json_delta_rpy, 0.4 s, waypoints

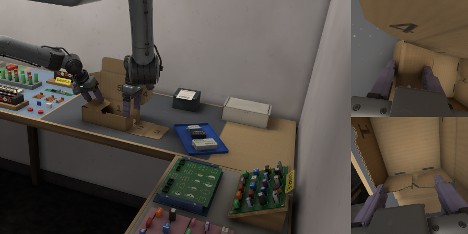R 349 -114 81, -1 0 -100, 100 -4 -1, 88. L 381 78 75, 40 -28 -87, -4 -96 29, 50. Base. Camera -976 -685 736, 87 25 -42, 31 -95 9

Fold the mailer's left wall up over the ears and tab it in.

{"right": {"position": {"x": -3.5, "y": -0.7, "z": -10.1}, "rotation": {"roll": 0.0, "pitch": -0.1, "yaw": 0.2}}, "left": {"position": {"x": 6.0, "y": 6.1, "z": -28.6}, "rotation": {"roll": 13.6, "pitch": -10.0, "yaw": 0.6}, "grip": 0.22}}
